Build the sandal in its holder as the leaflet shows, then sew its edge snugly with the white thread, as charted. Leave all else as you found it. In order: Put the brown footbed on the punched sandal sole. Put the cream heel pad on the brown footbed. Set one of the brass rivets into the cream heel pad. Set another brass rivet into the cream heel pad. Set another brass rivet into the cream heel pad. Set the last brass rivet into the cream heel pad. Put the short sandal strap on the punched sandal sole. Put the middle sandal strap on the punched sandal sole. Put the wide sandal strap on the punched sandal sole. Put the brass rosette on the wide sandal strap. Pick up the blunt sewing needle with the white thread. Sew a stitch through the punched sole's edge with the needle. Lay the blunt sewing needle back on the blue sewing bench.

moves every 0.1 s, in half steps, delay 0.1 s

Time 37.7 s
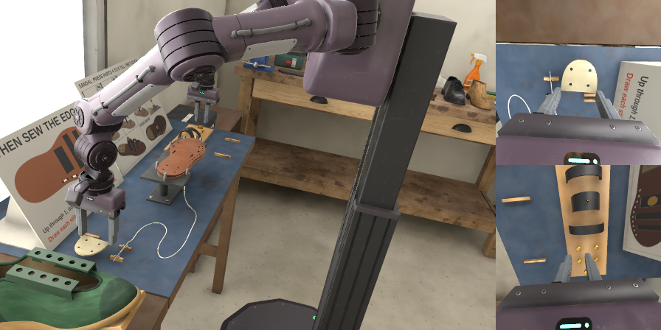C526 R477645623500600500402500520024e536527624 L438652446500600500404500527066e486533415

L532420554499498498500
L538432568499496498500e494470507
L542442577e487476519
L545452583e486484526
Re489496494 L549460586502498499500e481488535
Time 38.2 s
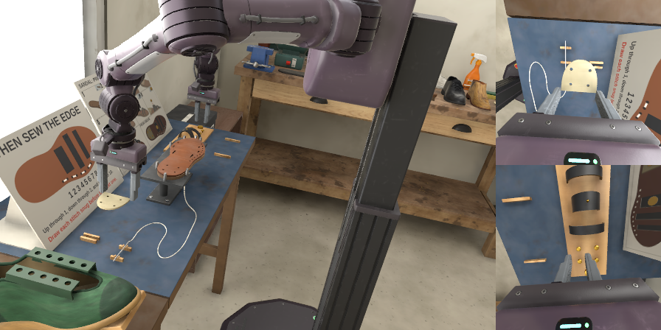C526 R477645623500600500402500520024e536528625 L447631462500600500403500524066e487523412

L552470588
L550476589500498500500
L550484589
R502498499 L551492591500498500500
L550500589e477510574
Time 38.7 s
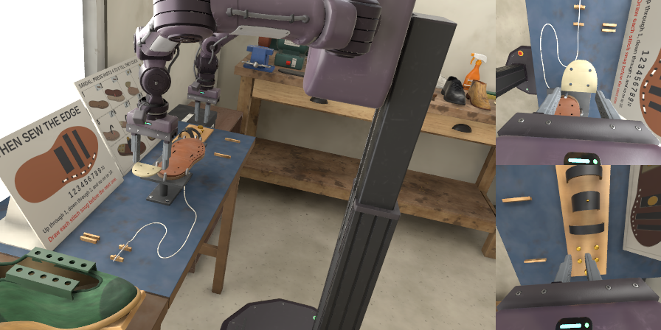C526 R478645623500600500402500520024e536527624 L460624487500600500403500523066e481521424

L548508584502498499500e482512575
L537518565502498499500
L526524543
L514516520
L505506502
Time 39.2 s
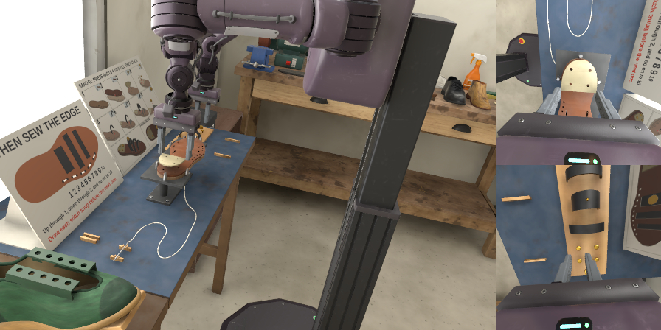C526 R478645623500600500402500520024e536527624 L471627507500600500402500521066e478526440

hold
hold
hold
hold
L500512500
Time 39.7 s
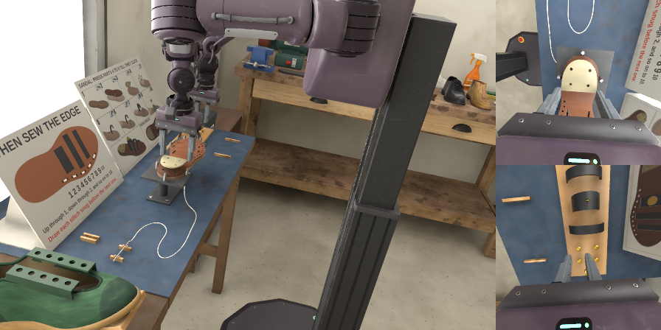C526 R477645623500600500402500520024e536527624 L471628507500600500402500521066e477526441

L499522498
L501520497
L502512499500500500511
hold
hold
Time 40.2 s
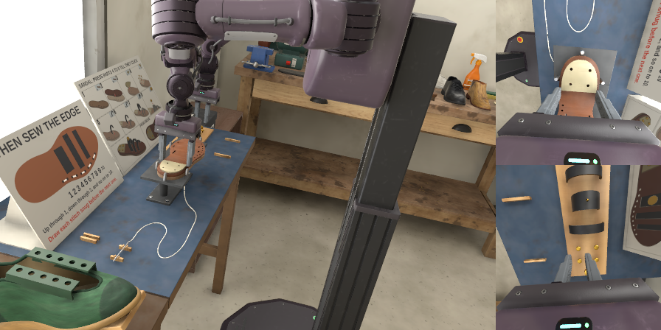C526 R477645623500600500402500520024e536527624 L471632508500600500402500521066e478529442

hold
hold
hold
L500496496
L500478491
L498460481503500501500
